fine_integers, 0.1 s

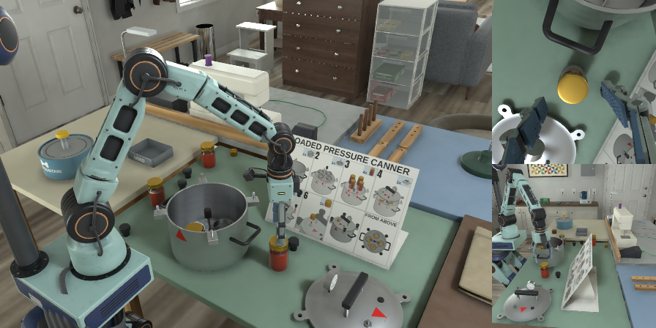R 389 -308 906, 0 0 -100, 81 59 1, 84. Base. Camera -410 -775 1692, 69 49 -53, 56 -83 -4
38945,-30824,90586,14261,27976,94,8406,0,0,0

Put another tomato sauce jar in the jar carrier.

38845,-30830,89986,14245,27982,94,8408,-4,-3,1
